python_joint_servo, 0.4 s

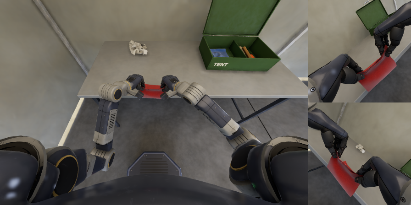R joints 49 42 -81 117 20 -63 37, 498 -52 122, 30 24 -92, 88 31 36, 0, tips 15 37 126, 21 52 126, 4 50 126, -13 47 122, -27 49 110. L joints 13 16 -25 116 18 -72 0, 504 66 122, 29 -24 -93, -88 32 -36, 0, tips 15 -39 126, 20 -53 126, 5 -52 127, -13 -47 122, -28 -49 109. Torso joints 515. Base. Head 0 57. Camera 103 0 583, 54 0 -84, 0 -100 0
right.servo_j([0.852, 0.740, -1.417, 2.041, 0.358, -1.093, 0.639])
right.gripper.move(0.000)
right.move_thumb(0.015, 0.037, 0.126)
right.move_index(0.021, 0.052, 0.126)
right.move_middle(0.004, 0.050, 0.126)
right.move_ring(-0.013, 0.047, 0.122)
right.move_little(-0.027, 0.049, 0.110)
left.servo_j([0.220, 0.283, -0.432, 2.024, 0.307, -1.262, 0.004])
left.gripper.move(0.000)
left.move_thumb(0.015, -0.039, 0.126)
left.move_index(0.020, -0.053, 0.126)
left.move_middle(0.005, -0.052, 0.127)
left.move_ring(-0.013, -0.047, 0.122)
left.move_little(-0.028, -0.049, 0.109)
torso.move(0.515)
base.move(0.000, 0.000, 0.000)
head.move(0.000, 0.996)

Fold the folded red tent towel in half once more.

right.servo_j([0.681, 0.897, -1.247, 1.824, 0.653, -1.197, 0.626])
right.move_thumb(0.017, 0.062, 0.117)
right.move_index(0.020, 0.038, 0.121)
right.move_middle(0.004, 0.042, 0.123)
left.servo_j([0.185, 0.514, -0.395, 1.800, 0.415, -1.449, 0.103])
left.move_thumb(0.017, -0.063, 0.117)
left.move_index(0.019, -0.038, 0.121)
left.move_middle(0.005, -0.044, 0.123)
head.move(0.003, 0.994)
